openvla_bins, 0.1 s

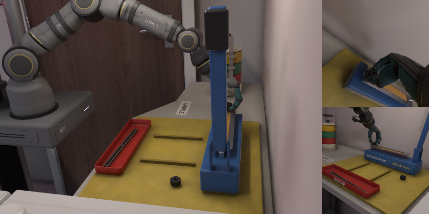R 192 -5 958, 5 91 40, 90 13 -41, 17, tips 14 25 104, 17 56 105, 3 54 104. Base. Camera 491, -7 -92 -39

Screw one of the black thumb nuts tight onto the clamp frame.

128 127 128 131 163 141 8 127 125 130 128 130 129 128 129 129 128 128 128
